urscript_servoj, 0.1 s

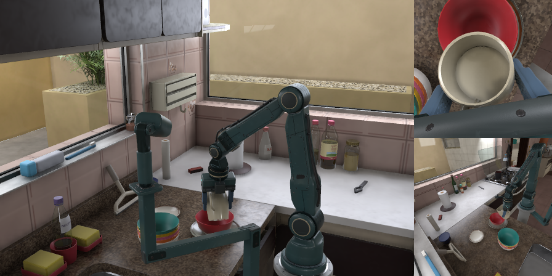R joints -25 5 129 10 40 -136, 312 105 132, 15 -7 -99, -42 -91 0, 76. Camera -793 864 782, 80 -52 -29, -54 -84 0
servoj([-0.4400, 0.0827, 2.2546, 0.1674, 0.6906, -2.3812])
rq_move(79)

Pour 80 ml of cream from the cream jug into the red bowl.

servoj([-0.3798, 0.0971, 2.2124, 0.0792, 0.7729, -2.3841])
rq_move(103)
